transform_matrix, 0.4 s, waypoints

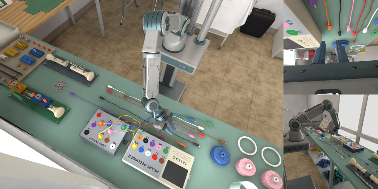R 608 249 115, 1 69 -73, -100 2 1, 22. Base. Camera 951 207 958, -46 -21 -86, -49 87 5
matrix: -0.021 -1.000 0.009 0.608 -0.726 0.021 0.688 0.249 -0.688 0.007 -0.726 0.115; gripper: 0.022
base: 0.000 0.000 0.000

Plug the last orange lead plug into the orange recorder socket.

matrix: -0.126 -0.974 0.186 0.599 -0.523 0.225 0.822 0.277 -0.843 0.006 -0.538 0.044
